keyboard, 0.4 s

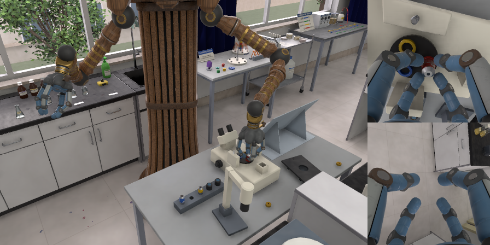R -592 604 1086, -19 71 -68, -98 -10 16, 50, tips 0 -35 179, 35 0 179, 0 35 179, -35 0 179. L 335 946 1210, 0 100 0, 100 0 2, 32, tips 0 26 179, 26 0 179, 0 -26 179, -26 0 178. Base. Camera 1073, -1 52 85, 100 2 0

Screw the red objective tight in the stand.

R> x1 L> q48 x1
